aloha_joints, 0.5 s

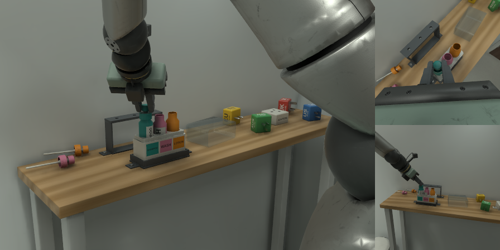R joints -41 36 -51 113 -13 12 61, 611 -98 136, 47 -47 -74, -71 -71 0, 17. Torso joints 521. Camera -118 373 343, 75 -61 -28, -63 -78 1
[-0.710, 0.626, -0.889, 1.972, -0.230, 0.215, 1.058, 0.15, 0.521]

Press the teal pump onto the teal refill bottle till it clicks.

[-0.709, 0.644, -0.887, 1.980, -0.224, 0.194, 1.065, 0.25, 0.521]
